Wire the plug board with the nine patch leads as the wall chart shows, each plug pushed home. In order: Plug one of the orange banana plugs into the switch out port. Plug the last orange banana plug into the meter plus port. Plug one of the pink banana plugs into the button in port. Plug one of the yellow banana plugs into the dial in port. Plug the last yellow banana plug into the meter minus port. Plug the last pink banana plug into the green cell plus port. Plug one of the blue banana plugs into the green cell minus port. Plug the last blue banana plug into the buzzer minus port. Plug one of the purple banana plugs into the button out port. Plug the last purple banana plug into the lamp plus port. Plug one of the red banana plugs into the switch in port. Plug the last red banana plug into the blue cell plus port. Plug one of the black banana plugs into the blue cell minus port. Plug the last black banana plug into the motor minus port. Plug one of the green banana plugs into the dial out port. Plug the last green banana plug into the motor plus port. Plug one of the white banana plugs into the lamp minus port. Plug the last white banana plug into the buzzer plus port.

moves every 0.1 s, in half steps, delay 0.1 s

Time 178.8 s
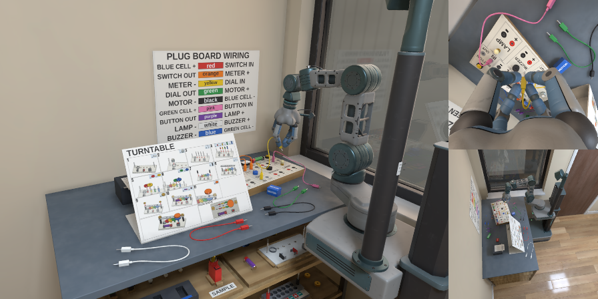C519 R563608587486598514426499432017t500482657i518500658m500518658r482500657e612533518

R424546572502488542500
R441574560493494539500
R459592540483498536500
R475594524479500531500
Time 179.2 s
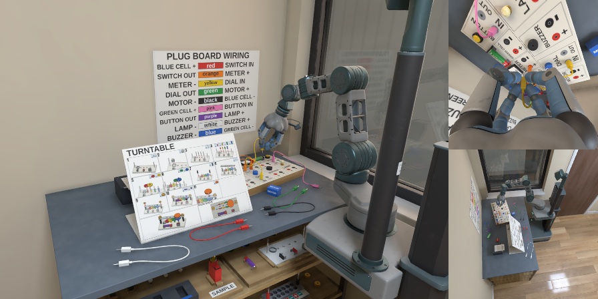C519 R547619601460591511434480427017t500482657i518500658m500518658r482500657e608535534

R490578512484502521500
R496554506493502511500
R497528499498500505500
R500510500
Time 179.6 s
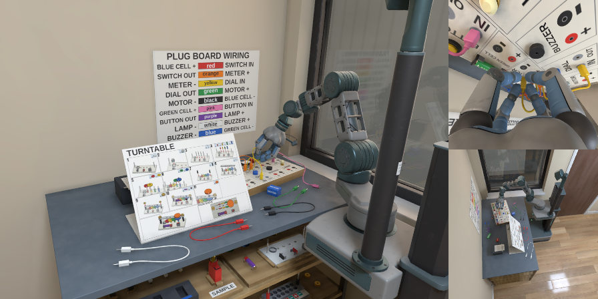C519 R545633603449586503437466430017t500482657i518500658m500518658r482500657e607541548

hold
hold
R499504498502502499500
R499510498504502499500
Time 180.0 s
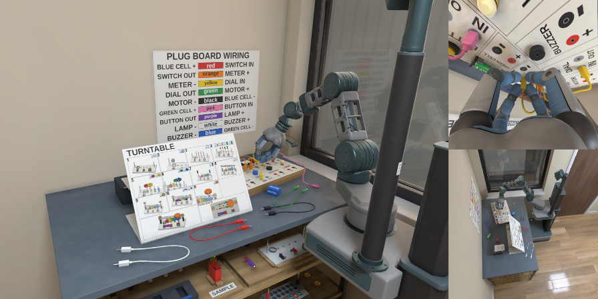C519 R545633603449586503438465430017t500482657i518500658m500518658r482500657e607542549

R497510499
R498508501
R501508502
R500508500
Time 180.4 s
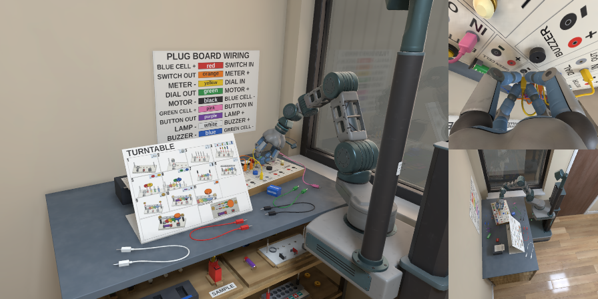C519 R544635603449586504437466430017t500482657i518500658m500518658r482500657e607542549

R500508500
R500506500
hold
hold
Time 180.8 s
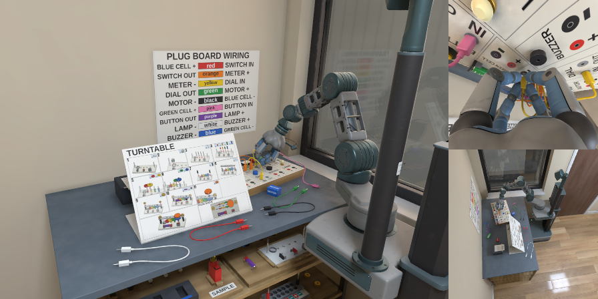C519 R544636603449586505437466430017t500482657i518500658m500518658r483500657e606542550

R500506500
R500512500
R499512498
R499510498
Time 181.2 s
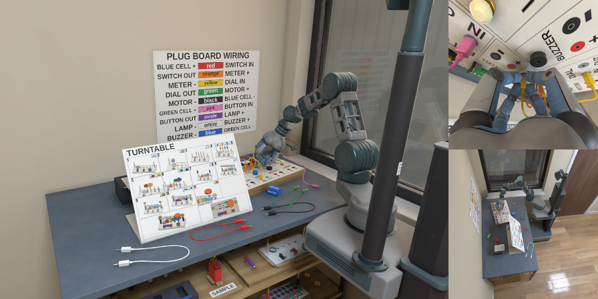C519 R545638603449586505437466430017t500482657i518500658m500518658r483500657e606542550

hold
R500506500
hold
hold
